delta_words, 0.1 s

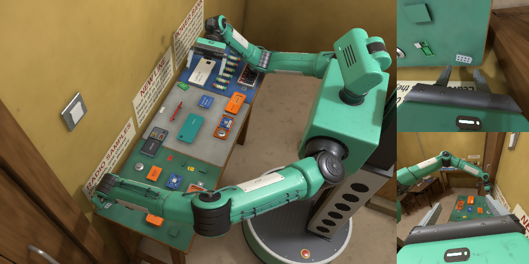R 24 902 898, -22 18 -96, -97 -13 20, 110. L -339 1191 524, -29 93 23, -62 0 -79, 54. Base. Camera 1240, 0 82 57, 100 0 0

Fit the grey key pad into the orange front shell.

R right 0 tipaway 0 L left 2 down 13 away 1 cw 1 B500500500
